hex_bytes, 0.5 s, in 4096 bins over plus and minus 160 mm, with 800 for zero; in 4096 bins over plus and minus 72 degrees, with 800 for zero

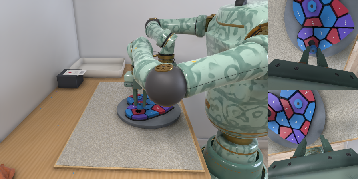R 134 362 824, 0 100 0, 5 0 100, 46. L 21 370 687, 1 100 -1, 97 -1 -26, 23. Base. Camera 454, 0 41 91, 100 1 0

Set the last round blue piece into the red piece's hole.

80083F7F98008008009598577B5841800800800FF0800800800
